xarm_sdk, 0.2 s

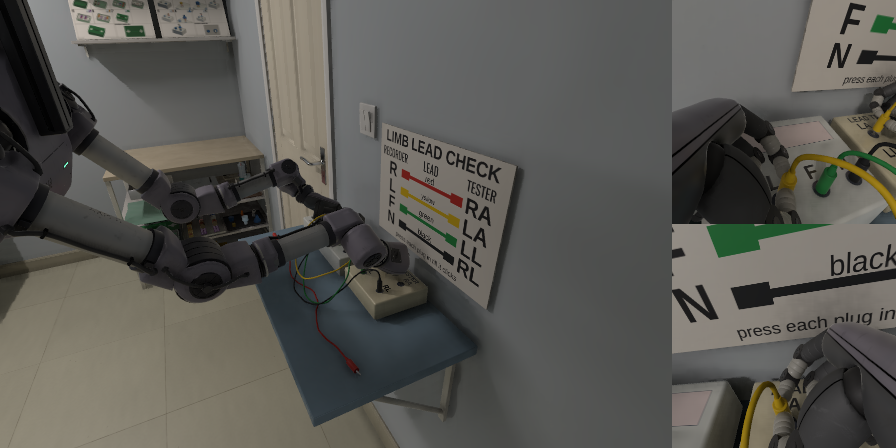R 714 -61 922, 11 69 -71, 97 -23 -8, 2, tips 15 34 108, 22 56 109, 5 46 62, -12 43 56, -28 41 50. L 652 129 931, -11 -69 -71, -99 11 4, 2, tips 16 -33 108, 22 -55 110, 5 -45 62, -12 -44 56, -28 -40 51. Base. Camera 289 -731 1435, 35 82 -46, 91 -41 -3
right.set_servo_cartesian([713.8, -60.7, 922.5, -173.7, -44.3, 72.1])
right.set_gripper_position(16)
right.move_thumb(14.8, 33.8, 107.9)
right.move_index(21.6, 55.7, 109.3)
right.move_middle(5.0, 45.6, 62.3)
right.move_ring(-11.8, 43.3, 55.6)
right.move_little(-27.9, 40.9, 50.1)
left.set_servo_cartesian([652.5, 128.7, 931.4, 176.8, -44.4, -94.2])
left.set_gripper_position(15)
left.move_thumb(15.9, -33.2, 108.4)
left.move_index(21.6, -55.2, 109.7)
left.move_middle(5.0, -44.7, 62.4)
left.move_ring(-11.8, -43.6, 55.7)
left.move_little(-27.7, -40.2, 50.8)
base.move(0.0, 0.0, 0.0)

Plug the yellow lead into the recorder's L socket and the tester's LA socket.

right.set_servo_cartesian([712.7, -60.6, 921.2, -173.6, -44.2, 72.0])
right.set_gripper_position(2)
right.move_thumb(19.3, 50.9, 98.4)
right.move_index(20.6, 41.2, 99.8)
right.move_middle(5.0, 45.6, 62.4)
right.move_ring(-11.8, 43.3, 55.7)
right.move_little(-27.9, 39.9, 51.1)
left.set_servo_cartesian([651.6, 128.9, 930.8, 176.7, -44.4, -94.1])
left.set_gripper_position(5)
left.move_thumb(19.6, -45.4, 101.8)
left.move_index(20.6, -44.4, 103.0)
left.move_middle(5.0, -44.7, 62.5)
left.move_ring(-11.9, -43.5, 55.8)
left.move_little(-28.0, -40.1, 50.9)
base.move(0.0, -0.1, 0.0)
